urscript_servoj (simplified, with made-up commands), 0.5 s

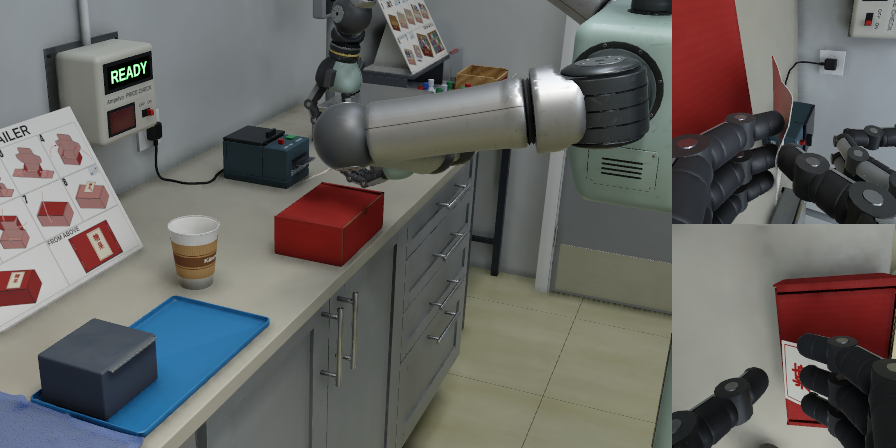R joints 120 18 -122 84 -66 21 -27, 645 -129 1112, 18 1 -98, -98 -3 -18, 20, tips 0 -20 145, 23 18 146, 0 18 146, -23 18 146. L joints 79 16 -111 116 14 -87 -90, 568 -83 1067, 92 -20 -35, 33 -10 94, 0, tips 0 4 143, 23 -9 146, 0 -9 144, -23 -13 147. Torso joints 803. Base. Camera -88 1413 1598, 39 -84 -37, -90 -43 2
right: servoj([2.0934, 0.3209, -2.1324, 1.4655, -1.1456, 0.3629, -0.4663])
right: rq_move(214)
right: set_thumb([0.000, -0.020, 0.145])
right: set_index([0.023, 0.018, 0.146])
right: set_middle([0.000, 0.018, 0.146])
right: set_ring([-0.023, 0.018, 0.146])
left: servoj([1.3795, 0.2878, -1.9363, 2.0311, 0.2449, -1.5163, -1.5673])
left: rq_move(255)
left: set_thumb([0.000, 0.004, 0.143])
left: set_index([0.023, -0.009, 0.146])
left: set_middle([0.000, -0.009, 0.144])
left: set_ring([-0.023, -0.013, 0.147])
set_torso([0.803])
set_base([0.000, 0.000, 0.0000])

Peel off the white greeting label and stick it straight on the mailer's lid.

right: set_thumb([0.000, -0.019, 0.145])
left: servoj([1.4048, 0.2031, -2.0632, 1.9424, 0.2631, -1.4949, -1.4506])
left: set_thumb([0.000, -0.006, 0.138])
left: set_index([0.023, -0.010, 0.146])
left: set_middle([0.000, 0.004, 0.138])
set_base([0.000, 0.000, -0.0004])
